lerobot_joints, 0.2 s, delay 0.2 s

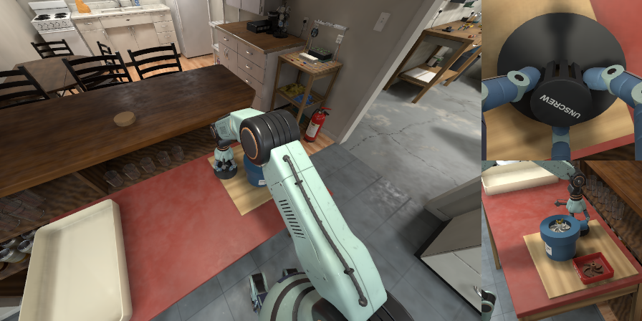R joints -20 52 71 -3 50 -35, 569 215 45, 0 1 -100, 55 83 1, 43, tips 0 -29 146, 25 16 146, -26 14 146. Torso joints 277. Base. Camera 48 200 731, 62 -8 -78, -13 -99 0
{"j1.pos": -19.8, "j2.pos": 52.1, "j3.pos": 70.7, "j4.pos": -3.1, "j5.pos": 49.6, "j6.pos": -35.0, "grip.pos": 30, "thumb_x.pos": 0.0, "thumb_y.pos": -29.4, "thumb_z.pos": 146.0, "index_x.pos": 24.7, "index_y.pos": 15.6, "index_z.pos": 145.7, "middle_x.pos": -26.4, "middle_y.pos": 14.0, "middle_z.pos": 145.8, "t1.pos": 276.6, "forward.pos": 0.0, "left.pos": 0.0, "turn_left.pos": 0.0}

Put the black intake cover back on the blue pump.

{"j1.pos": -20.0, "j2.pos": 48.0, "j3.pos": 71.3, "j4.pos": -3.0, "j5.pos": 53.0, "j6.pos": -35.0, "grip.pos": 20, "thumb_x.pos": 0.0, "thumb_y.pos": -3.9, "thumb_z.pos": 134.4, "index_x.pos": -5.0, "index_y.pos": -3.5, "index_z.pos": 127.8, "middle_x.pos": 6.6, "middle_y.pos": -2.0, "middle_z.pos": 126.8, "t1.pos": 276.6, "forward.pos": 0.1, "left.pos": 0.0, "turn_left.pos": 0.0}
